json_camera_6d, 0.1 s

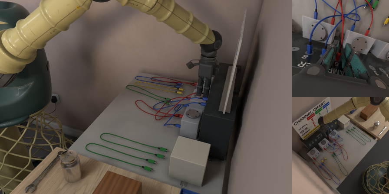R 257 -27 1032, 1 83 55, 37 -51 77, 20. Base. Camera 709, 0 -83 -55
{"arm": {"position": [0.257, -0.027, 1.032], "rotation": [-0.928, -0.202, 0.313, 0.373, -0.514, 0.772], "gripper": 0.020}, "base": [0.000, 0.000, 0.000]}

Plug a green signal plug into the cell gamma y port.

{"arm": {"position": [0.257, -0.032, 1.028], "rotation": [-0.928, -0.202, 0.313, 0.373, -0.514, 0.772], "gripper": 0.028}, "base": [0.000, 0.000, 0.000]}
